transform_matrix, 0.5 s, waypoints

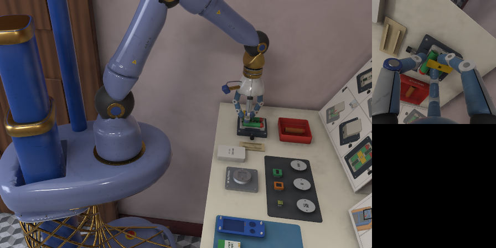R 488 22 60, 0 1 -100, 37 93 1, 21, tips 0 -23 147, 14 7 147, -14 9 148. Base. Camera 30 -908 681, 22 81 -54, 97 -25 2
matrix: -0.927 0.374 -0.001 0.488 0.374 0.927 0.009 0.022 0.004 0.007 -1.000 0.060; gripper: 0.021; thumb: 0.000 -0.023 0.147; index: 0.014 0.007 0.147; middle: -0.014 0.009 0.148
base: 0.000 0.000 0.000

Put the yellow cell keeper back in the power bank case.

matrix: -0.925 0.379 0.002 0.511 0.379 0.925 0.009 0.019 0.002 0.009 -1.000 0.057; gripper: 0.006; index: 0.008 0.006 0.145; middle: -0.008 0.009 0.146
